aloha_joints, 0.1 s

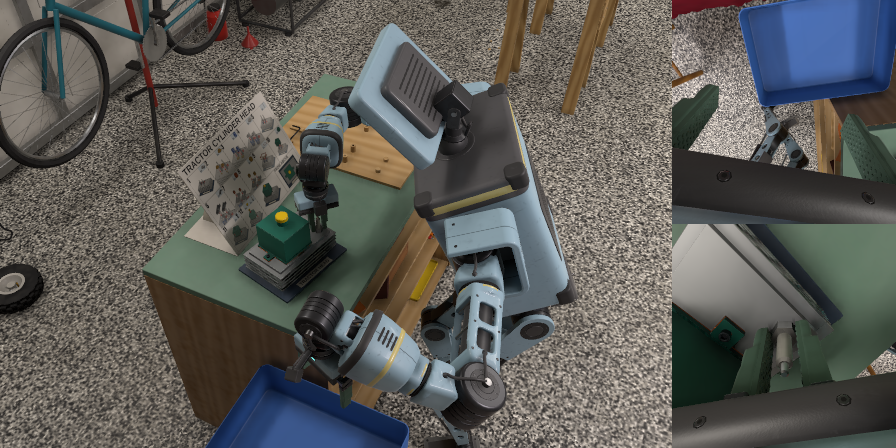R joints 106 28 -84 111 83 -95 150, 437 -82 99, 0 0 -100, -93 -36 0, 22. L joints 97 87 -47 107 97 -114 65, 374 512 257, 0 0 -100, 70 -72 0, 110. Torso joints 426. Base. Camera 277 1221 1399, 6 -71 -70, -100 -5 -4
[1.689, 1.513, -0.823, 1.860, 1.686, -1.996, 1.137, 1.00, 1.846, 0.489, -1.458, 1.929, 1.455, -1.650, 2.625, 0.20, 0.426, 0.000, 0.000, 0.000]

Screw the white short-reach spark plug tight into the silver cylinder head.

[1.690, 1.514, -0.822, 1.861, 1.686, -1.996, 1.138, 1.00, 1.845, 0.491, -1.458, 1.933, 1.454, -1.651, 2.635, 0.15, 0.426, 0.000, 0.000, 0.000]
